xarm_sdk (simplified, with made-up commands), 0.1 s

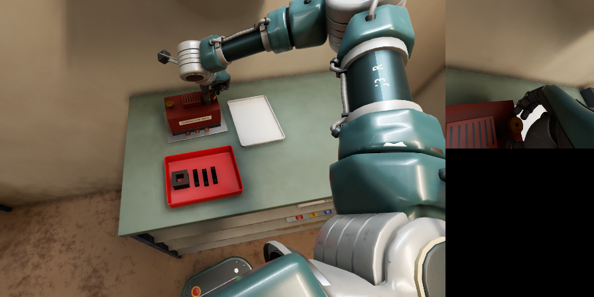R 605 -212 119, 0 0 -100, 65 -76 0, 38, tips 15 20 124, 24 73 125, 6 73 125, -10 41 63, -21 40 55. Base. Head -24 57. Camera 118 -32 605, 49 -22 -84, -41 -91 0
arm.set_servo_cartesian([605.4, -211.6, 119.2, 180.0, 0.2, 40.4])
arm.set_gripper_position(334)
arm.move_thumb(14.7, 20.4, 124.4)
arm.move_index(23.9, 73.4, 125.5)
arm.move_middle(6.3, 72.8, 124.9)
arm.move_ring(-9.6, 41.5, 62.9)
arm.move_little(-21.5, 39.9, 55.4)
base.move(0.0, 0.0, 0.0)
head.move(-24.2, 57.3)

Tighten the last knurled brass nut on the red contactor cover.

arm.set_servo_cartesian([606.1, -211.6, 119.9, 180.1, 0.1, 66.8])
arm.move_thumb(14.5, 20.6, 124.4)
arm.move_index(23.8, 73.1, 125.4)
arm.move_middle(6.3, 73.0, 124.8)
arm.move_ring(-9.6, 41.3, 64.2)
arm.move_little(-21.6, 39.8, 57.5)
